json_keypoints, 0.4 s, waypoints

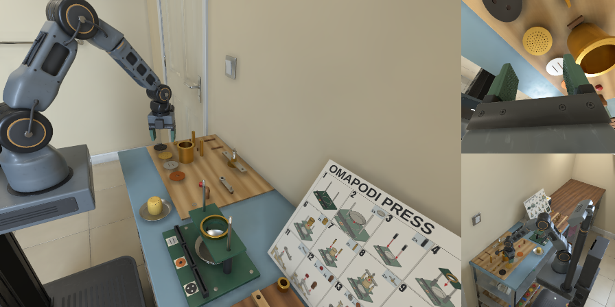R 458 160 108, 0 0 -100, 89 -46 0, 70. Base. Camera 251 -761 557, 44 75 -49, 88 -48 5
{"arm": {"points": [458.3, 160.9, 227.9, 418.3, 181.1, 107.9, 498.1, 139.5, 108.0]}, "base": [0.0, 0.0, 0.000]}

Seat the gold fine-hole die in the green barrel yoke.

{"arm": {"points": [458.6, 162.6, 154.9, 419.0, 183.7, 34.9, 498.8, 141.9, 35.0]}}
